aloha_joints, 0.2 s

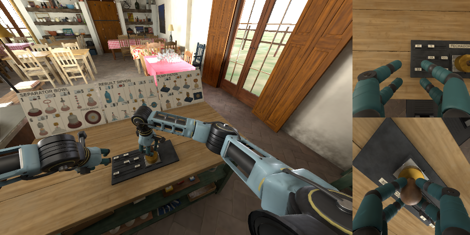R joints 68 15 -70 77 -115 97 98, 518 -44 97, 0 0 -100, -74 67 0, 13, tips 20 -14 130, 19 15 130, -19 14 130, -19 -15 130. L joints 115 48 -120 124 -110 65 -10, 489 163 171, 45 0 -89, 0 -100 0, 33, tips 19 24 131, 19 -24 131, -19 -24 131, -19 24 131. Torso joints 717. Base. Camera 134 -31 608, 72 -29 -63, -38 -93 0
[2.009, 0.845, -2.094, 2.159, -1.920, 1.136, -0.170, 0.29, 0.019, 0.024, 0.131, 0.019, -0.024, 0.131, -0.019, -0.024, 0.131, -0.019, 0.024, 0.131, 1.179, 0.267, -1.221, 1.343, -2.000, 1.699, 1.719, 0.12, 0.020, -0.014, 0.130, 0.019, 0.015, 0.130, -0.019, 0.014, 0.130, -0.019, -0.015, 0.130, 0.717, 0.000, 0.000, 0.000]

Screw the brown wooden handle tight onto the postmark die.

[2.009, 0.845, -2.094, 2.159, -1.920, 1.136, -0.171, 0.29, 0.019, 0.024, 0.131, 0.019, -0.025, 0.131, -0.019, -0.024, 0.131, -0.019, 0.025, 0.131, 1.181, 0.264, -1.219, 1.342, -1.999, 1.703, 1.728, 0.38, 0.019, -0.033, 0.131, 0.019, 0.033, 0.131, -0.019, 0.033, 0.131, -0.019, -0.034, 0.131, 0.717, 0.000, 0.000, 0.000]
